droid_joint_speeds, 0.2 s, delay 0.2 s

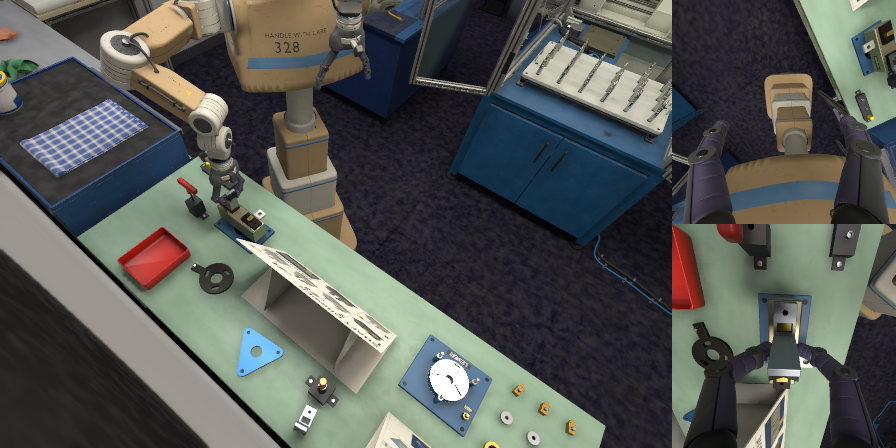R joints 101 45 -123 106 -65 1 29, 360 -337 142, -1 -1 -100, -50 87 0, 23, tips 0 -20 145, 0 20 146. L joints 140 0 -99 102 -68 47 -73, 281 39 416, 0 0 -100, 0 -100 0, 126, tips 0 75 146, 0 -74 147. Torso joints 658. Base. Camera 1091 -347 1004, -51 26 -82, 37 93 6

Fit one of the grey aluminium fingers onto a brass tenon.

[-0.01, 0.01, -0.01, 0.01, 0.01, -0.01, -0.01, 0.85, 0.000, -0.137, 0.063, 0.000, 0.195, 0.105, 0.00, 0.00, 0.00, -0.01, 0.00, 0.00, 0.00, 0.00, 0.000, 0.000, 0.000, 0.000, 0.000, 0.000, 0.000, 0.000, 0.000, 0.00]
